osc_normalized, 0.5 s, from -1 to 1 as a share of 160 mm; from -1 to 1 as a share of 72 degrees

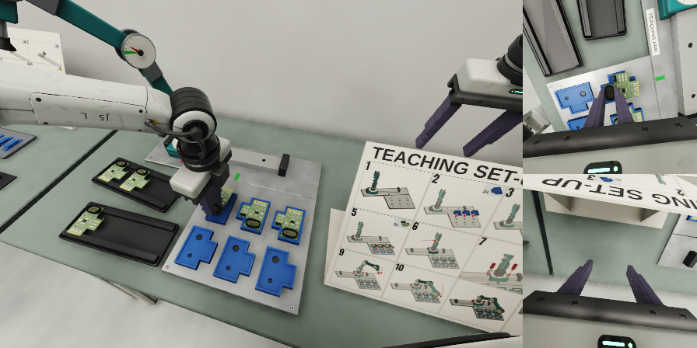R 443 -423 200, 18 -8 -98, 40 92 0, 78. L 451 66 59, 7 4 -100, 86 -50 4, 20. Base. Head -7 49. Camera 147 -10 504, 65 -8 -75, -13 -99 0

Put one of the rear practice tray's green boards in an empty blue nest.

[0.000, 0.000, 0.000, 0.000, 0.000, 0.000, -0.21, -0.021, -0.024, -0.043, -0.003, -0.001, 0.075, 1.00, 0.000, 0.000, 0.000, 0.000, 0.000]
